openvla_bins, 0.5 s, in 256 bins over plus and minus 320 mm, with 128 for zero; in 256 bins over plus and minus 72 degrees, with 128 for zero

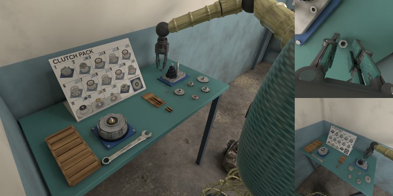R 94 -224 1208, 1 80 60, -95 -18 25, 28. Base. Camera 597, -1 -80 -60

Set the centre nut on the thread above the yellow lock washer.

129 136 133 128 117 119 65 128 128 128
